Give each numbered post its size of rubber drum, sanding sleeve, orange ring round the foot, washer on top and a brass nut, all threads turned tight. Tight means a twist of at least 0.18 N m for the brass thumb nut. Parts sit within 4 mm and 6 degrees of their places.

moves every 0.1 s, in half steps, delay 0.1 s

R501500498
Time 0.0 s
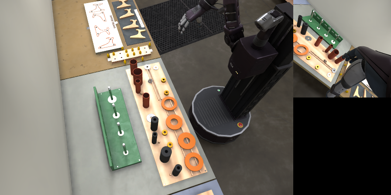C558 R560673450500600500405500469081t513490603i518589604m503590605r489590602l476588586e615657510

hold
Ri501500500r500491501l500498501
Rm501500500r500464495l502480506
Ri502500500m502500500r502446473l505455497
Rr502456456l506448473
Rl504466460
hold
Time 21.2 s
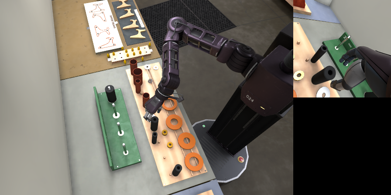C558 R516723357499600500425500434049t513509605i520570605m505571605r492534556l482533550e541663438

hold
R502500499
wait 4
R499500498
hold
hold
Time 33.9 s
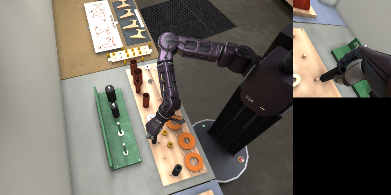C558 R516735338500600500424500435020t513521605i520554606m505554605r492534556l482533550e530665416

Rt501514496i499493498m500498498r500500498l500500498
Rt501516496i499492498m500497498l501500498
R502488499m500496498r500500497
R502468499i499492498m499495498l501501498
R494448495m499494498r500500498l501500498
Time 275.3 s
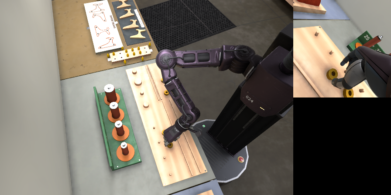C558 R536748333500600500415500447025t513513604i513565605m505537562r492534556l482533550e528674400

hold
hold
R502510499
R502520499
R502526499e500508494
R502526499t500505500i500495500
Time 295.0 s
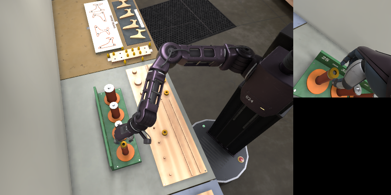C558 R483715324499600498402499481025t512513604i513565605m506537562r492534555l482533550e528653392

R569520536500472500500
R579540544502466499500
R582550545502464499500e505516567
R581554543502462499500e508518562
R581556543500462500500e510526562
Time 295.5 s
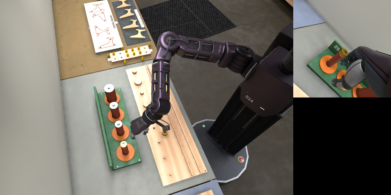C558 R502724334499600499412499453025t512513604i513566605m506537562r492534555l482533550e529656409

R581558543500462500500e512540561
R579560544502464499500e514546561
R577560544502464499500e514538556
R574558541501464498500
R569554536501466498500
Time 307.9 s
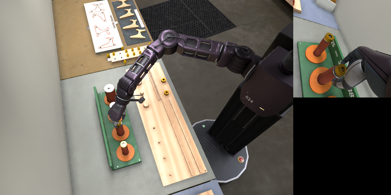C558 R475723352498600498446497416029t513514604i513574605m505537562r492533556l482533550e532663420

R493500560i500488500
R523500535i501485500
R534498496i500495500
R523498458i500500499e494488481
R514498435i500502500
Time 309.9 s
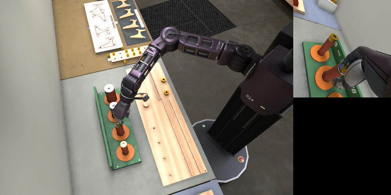C558 R479723348498600498446498416022t513514604i513561605m505537562r492533556l482533550e531663419

R470500503i500505500
R483498542i500499500
R492498565
R487498568i500497500
R494500558i500488500
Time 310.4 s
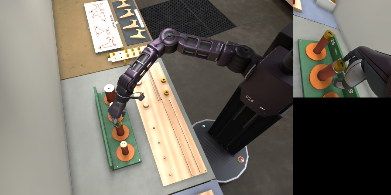C558 R473724356498600498446498416029t513514604i512575605m505537562r492533556l482533550e532664422

R523500535i501485500
R534498496i500496500
R523498458i499500500
R514498435i500502500e486490458
R520500427
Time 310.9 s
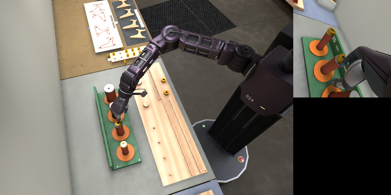C558 R478724355498600498445498416017t513514604i513551603m505537562r492533556l482533550e533663423

R512500434i499515502
R481502458i499519503
R464502490i500505500
R470500511i500499500
R484498515
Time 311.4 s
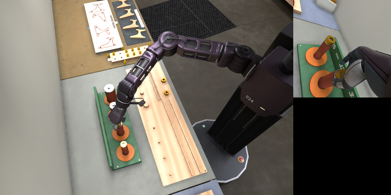C558 R474724347499600498446498416024t513514604i513566605m505537562r492533556l482533550e530664415

hold
R501498502
hold
hold
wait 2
R504498499
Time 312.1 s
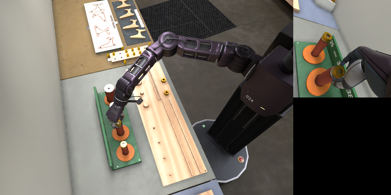C558 R473724348498600498446498416024t513514604i513564605m505537562r492533556l482533550e530664415

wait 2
R504498501t500504501i500495500
R506498500500502500500
R504498501500516500500t500504500i500495500
R504498499500532500500t500505500i500495500
R504498499500540500500t500505500i500495500
R502498499500542500500i499500500e501478496
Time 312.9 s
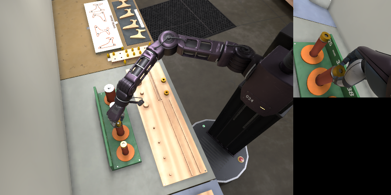C558 R473724348498600499434498425016t513520605i513559606m505537562r492533556l482533550e530662416

R502498501500542500500t500501500i500498500
R502498501500542500500t502516496i502482495m500500499r500500499l500500499
R502498499498542499500t503530488i505468486m500500497r500500497l500500498
R502498499498544499500t503526489i504471488l501500498
R504498499500542500500t502519493i502480493m500500497l501500498
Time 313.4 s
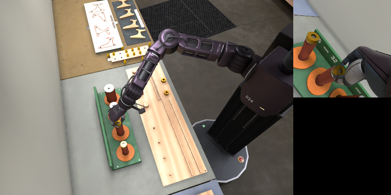C558 R473724348498600498411498454012t512523604i514557605m505537560r492533554l482533549e530659414

R504498499500542500500m500500497r500500498l501500498
R504498499500542500500t505519494i501480493r500500498
R502498501500542500500m500500497r500500498l500500498
R502498501500542500500t505522493i503479493r500500498l500500498
R504498501498542499500t506526491i504475490m500500498r500500498e495494470
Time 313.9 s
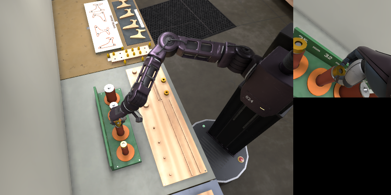C558 R473724348498600499401498489012t511522604i514557605m505537556r492533551l483533546e529659408

R504498501499542498500t506530488i504471487m500500498r500500498l500501498
R504496501500542500500t507533485i506468484m500500498r500501498
R504498501500544500500t508536482i507465481m500501498
R504498501500540500500t510539479i507462478l500501499
R505496503499532498500i506462478r500501499
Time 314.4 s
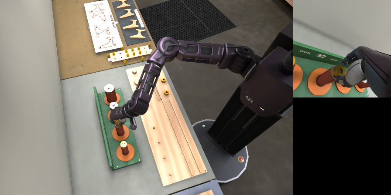C558 R473724348498600499403499526011t508523604i515557605m505537553r492534548l482534544e528659399

R505496503500522500500t513539479
R505498503500516500500
R505498503500514500500
R505498503499514498500t514539478r499501499
R505498503499514498500
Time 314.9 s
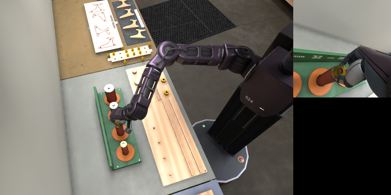C558 R473724348498600498409499542011t507523604i514557605m505538553r492535548l482535543e528659396

R504498501500498500500
hold
hold
Rt515539478r500501500
hold
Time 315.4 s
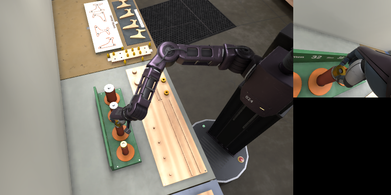C558 R473724348498600498409499542011t509524604i514557605m505538553r491536547l482535543e528659396

Rt513533484i504467483
Rt505514496i501486496
Rt500499500i500501500r500499500
Rt500497500i500503500
Rt500496500i499505500
Rt503490500i499508500m500499504r500500502l500499502
Rt504492501i498508500m500499506r500499503l500499504
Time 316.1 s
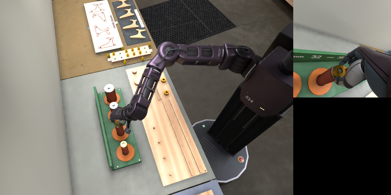C558 R473724348498600498409499542019t508518604i514563605m505537554r491535548l482534543e528659396

Rt503496501i498502500m500499506r500498504l500498504
Rt502500500i499498500m500500505r500499505l500500502
Rt501501500m500500504l501499502
Rr500501503l501499502
Rr500500502l501499502
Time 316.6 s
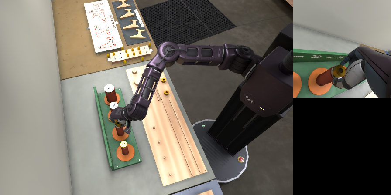C558 R473724348498600498409499542024t512514604i513564605m505537562r492534555l482532549e528659396

hold
Rr500500501
R502488499l500501501
R502472499
R512466511500498500500t501499500i500501500e504474522
R527478534500492500500e506474550
R543494560500488500500
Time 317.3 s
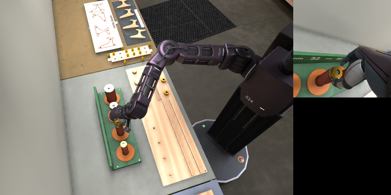C558 R474719350498600498409499541024t512514604i513565605m505537562r492534555l482533550e528655401

R554510578500484500500
R559520587500480500500
R561526588502478499500
R561526586502478499500
R563528586502478499500
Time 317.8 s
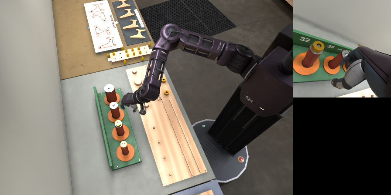C558 R488723370498600498403498525025t513513604i513565605m505537562r492534555l482533550e536660429

R563530586501478498500
R561530586501480498500
R560528585500480500500
R561528588500478500500e598530592
R559528587502478499500
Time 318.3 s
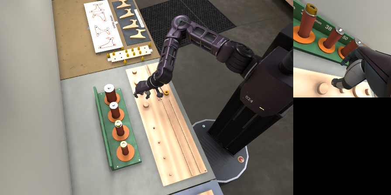C558 R503731392499600498400499507025t513513604i513565605m505537562r492534555l482533550e556670455

R559528587502480499500
R561530586502480499500
R561530586502478499500
R558530585500478500500e609490539
R559532587499480498500e603478531
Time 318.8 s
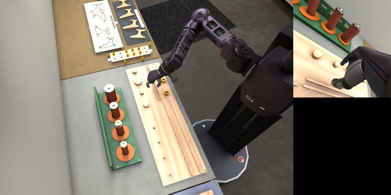C558 R519738415499600500401499487025t513513604i513565605m505537562r492534555l482533550e584670469

R555530582501480498500e583468520
R550530573502482499500e562464511
R540528559500486500500e539468505
R528522538500492500500e521482502
R514514521e511494501
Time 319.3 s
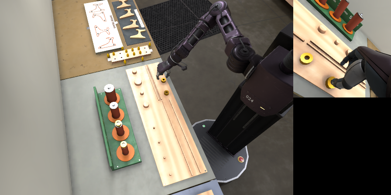C558 R531746434499600499404499472025t513513604i513565605m505537562r492534555l482533550e599663472

R506508507502498499500
hold
hold
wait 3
R498500494
R496500495
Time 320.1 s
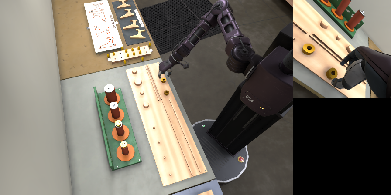C558 R533747436499600500404499471025t513513604i513565605m505537562r492534555l482533550e600663472

hold
hold
hold
R501510496
R501522496499500498500
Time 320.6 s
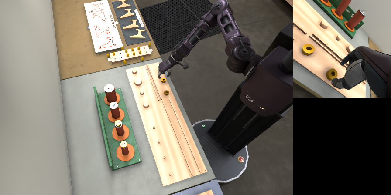C558 R532748436499600500404499471025t513513604i513565605m505537562r492534555l482533550e599664472

R499528496
R499526496t500505500i500495500
R499522498
R501518498t500505500i500495500
R501512498t500504500i500495500
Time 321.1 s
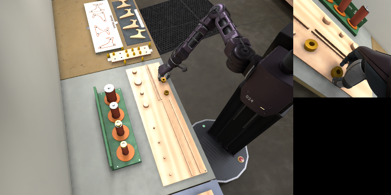C558 R532755435500600500404500471018t513517604i513561605m505537562r492534555l482533550e598669472

Rt500504500i500495500
Rt500504500i500495500
Rt500501500i500498500
Rt500506499i500493498m500500499r500500499l500500499
Rt501512497i502487496m500500497r500500497l500500498
Rt501515496i502485495
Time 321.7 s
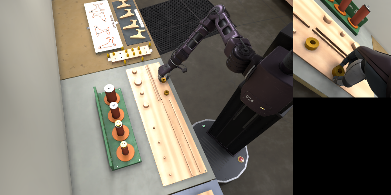C558 R532755435500600500404500471014t513520605i513557605m505537562r492534555l482533550e598670472

R497490497m500500497l501500498
R492474494t501516496i502485496m500500497r500500498l501501498
R475462484r500500498
R448456471m500500497r500500498l500500498
R426454461
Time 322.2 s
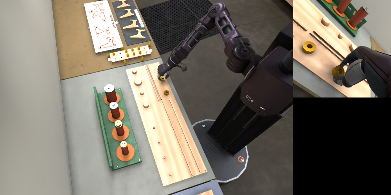C558 R529750434500600500404500471013t513520605i513556605m505537557r492534551l482534546e593665471

R414452456m500500498r500500498l500500498
R409452453m500500498r500500498e422488477
R411452453
R411452453
R412454455m500501499r500501499l500501499
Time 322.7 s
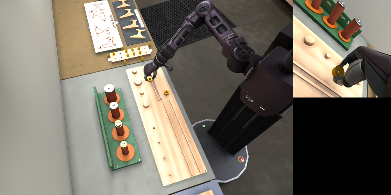C558 R507738423501600500404500471013t513520605i513556606m505537554r492534549l482534544e574661465

R409454453
R409454453
R411454453
R410452455r500501499
R412454455
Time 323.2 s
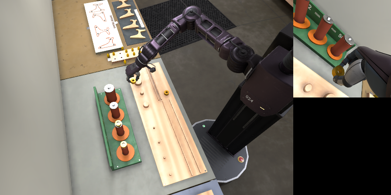C558 R483726412501600500404501471014t513520605i513556606m505538553r492535548l482535543e556664455

R411456453
R414462456
R420468461
R439480468
R458492477
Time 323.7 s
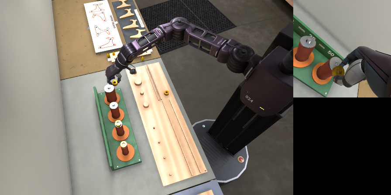C558 R461717401501600499404501471014t513520605i513556606m505538553r492536547l482535543e541668439

R478500488
hold
hold
R504498501500500500500
Rt502516496r499501499l500500499
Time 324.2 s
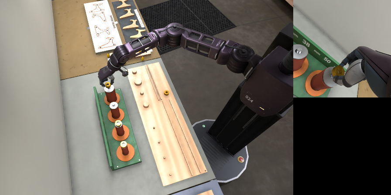C558 R456717399500600500404500471014t513520605i513556606m505538553r492536547l482535543e539668435

R502498499
hold
R502500499
R504510499499500502500
R504520501
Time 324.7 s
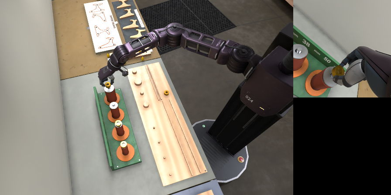C558 R456717399501600500404500471014t513521605i513556606m505538553r491536547l482535542e539668435

R504520501499500502500
R502514501
R502510499
R502506499
R504506499
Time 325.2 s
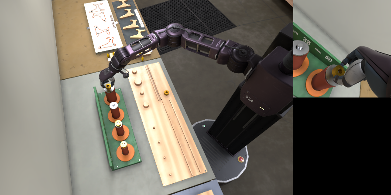C558 R457721399499600498404499471014t513521605i513556606m505538553r491536547l482535542e539669436

hold
hold
R502500499
R502496499
R501496498
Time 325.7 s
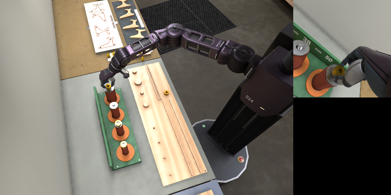C558 R457721400499600499404499471013t513521604i513556606m505538553r491536547l482535542e539669436

hold
hold
R504496499
Rt503515496
hold
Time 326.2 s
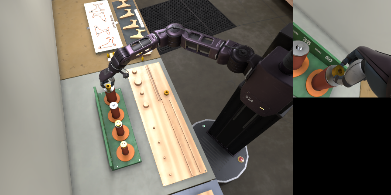C558 R457721399499600499404499471014t513521605i513556606m505538553r491536547l482535542e539669436

hold
hold
R504498501
hold
hold
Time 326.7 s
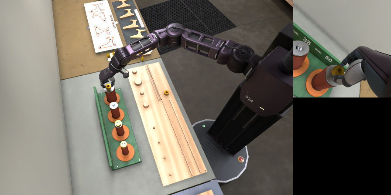C558 R457721400499600499404499471014t515521605i513556606m505538553r491536547l482535542e540669436

hold
R504500499t500515496
R502502501501500502500
R502504501
R502506501
hold
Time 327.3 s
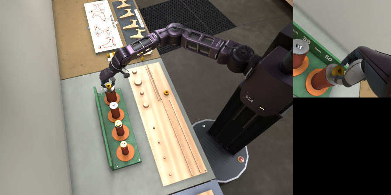C558 R457722400498600499404498471014t514521605i513556606m505538553r491536547l481535542e540669437

R503502497
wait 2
R504502499t500511497i501488496
R509502504t500504499i500496499
R527500530500498500500t500499500i500501500
R546498551t500496500i501502500
